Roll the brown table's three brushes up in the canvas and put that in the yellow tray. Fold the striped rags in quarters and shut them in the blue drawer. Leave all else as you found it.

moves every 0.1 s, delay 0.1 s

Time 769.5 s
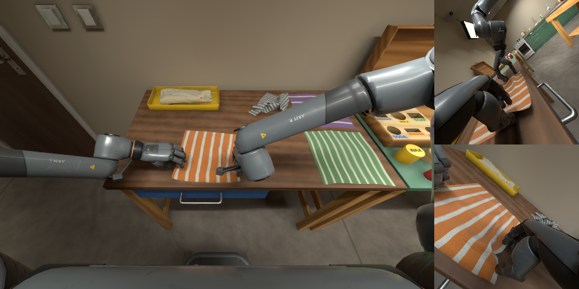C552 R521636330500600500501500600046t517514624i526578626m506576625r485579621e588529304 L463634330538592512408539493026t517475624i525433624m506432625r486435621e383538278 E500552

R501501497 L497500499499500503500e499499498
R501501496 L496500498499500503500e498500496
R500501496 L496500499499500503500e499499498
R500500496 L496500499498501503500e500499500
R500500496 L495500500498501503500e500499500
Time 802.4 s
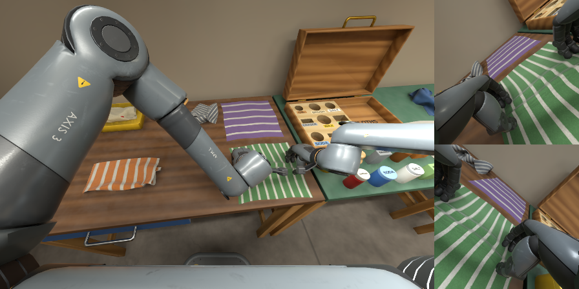C552 R574637333500600500492500600032t516520624i525569625m506567624r486565621e622529264 L525638329501600500508500400026t516479624i525437625m506435625r486433621e462528312 E500552

Rt501506500i499495500m500496500r500495500 Lm500505500r500504500
Rt501507500i499494500m500496500r500494500 Lt500494500i499506500m500505500r500504500
Rt501507500i499494500m500496501r500494500 Lt500494500i499507500m500505500r500504500
Rt501507499i499494499m500495500r501494500 Lt500494500i499507500m500505500r500504500
Rt500507500i499494500m500495500r501494500 Lt500493500i499508499m500506500r500504500
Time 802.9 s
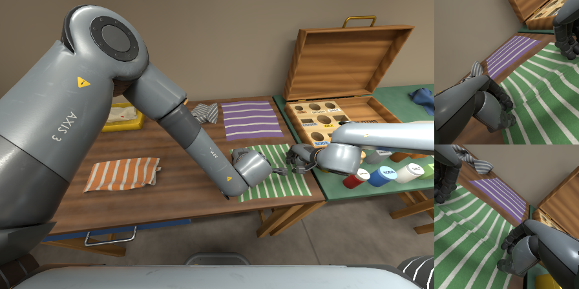C552 R574637333500600500492500600018t517527624i525561625m506561625r487557621e622529264 L525638329501600501508500400011t516472624i524445626m506442625r486439621e462527312 E500552

Rt500507500i499494500m500494500r501494500 Lt500493500i499507498m500506500r500504500
Rt500506500i500495500m500495500r501494500 Lt500493499m500506499r500504500
Rt500508500i499493500m500494500r500495499 Lt500492499m500506499r500504500
Rt500508499i499494499m500494499 Lt501493498i500503499m500501499r501506500
Rt501509499i499492498m500494499 Lt502482494i499510496m500503498r501509500
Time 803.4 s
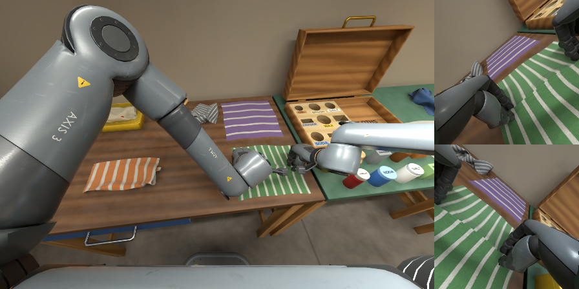C552 R574637333500600500492500600002t516534625i524552625m506552625r487548621e622529264 L525638329501600500508500400000t516466624i524449625m506450624r487447621e462527312 E500552

Rt501506499i500495499m500499500r500499500 Lt504473489i499516493m500506496
Rt502517495i499492497m500497498 Lt504471487i499518492m500508496
Rt503528490i499485494m500493497 Lm500507497r500501500
Rt505534485i498481491m500491495 Lt504472488
hold
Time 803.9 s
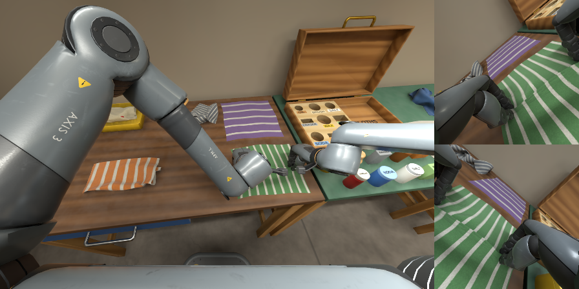C552 R573637333500600500492500600000t516536624i524549625m506550624r487548621e622529264 L525638329501600500508500400000t516464623i524451625m506451624r487453621e462528312 E500552

Lt504471488m500507497
Li499518492
R502505501500500500500t505531486
R502504501 L499502501t504471487m500508496
R503501501499500500500 L499499501499500501500
R503496501498500500500 L499494501498500501500
